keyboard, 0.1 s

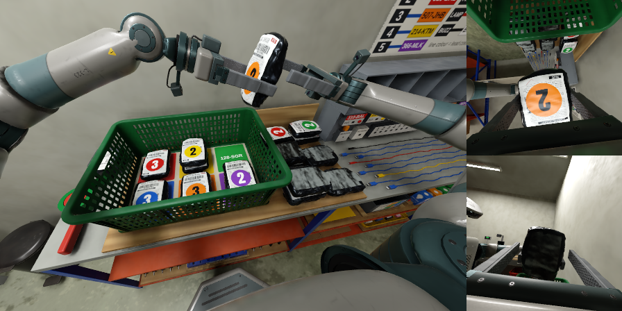R 117 125 424, -93 -32 -19, -20 0 98, 128. L 70 154 413, 92 36 18, -21 4 98, 114. Base. Head -18 46. Camera 594, 0 72 69, 100 0 0

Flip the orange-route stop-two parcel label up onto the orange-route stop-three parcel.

R> d8 f11 s2 i1 l3 L> a7 f8 s3 k3 q1 j2 x10
